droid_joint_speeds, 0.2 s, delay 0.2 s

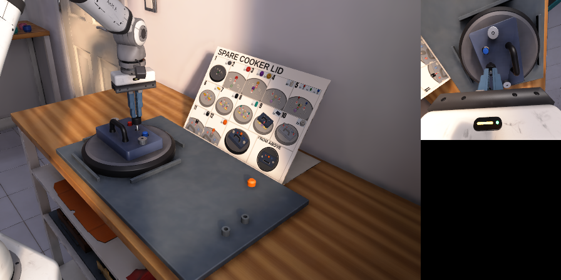R joints -7 31 95 1 54 131, 613 70 136, 0 1 -100, -83 56 1, 7. Torso joints 502. Base. Camera -113 -517 557, 79 38 -48, 45 -89 3

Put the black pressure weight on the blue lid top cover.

[0.00, 0.05, 0.03, 0.00, -0.08, 0.00, 1.00, 0.000, 0.000, 0.000, 0.00]
